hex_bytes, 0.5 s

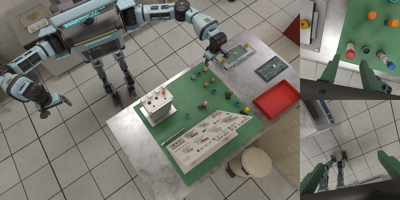R -548 901 328, 0 100 0, -92 0 -40, 110. L 328 1050 694, -1 100 1, -79 0 -62, 41. Base. Camera 1180, -6 93 38, 100 6 0

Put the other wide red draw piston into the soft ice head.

8008008008008008000007F98128F07F981B7E59F9800800800
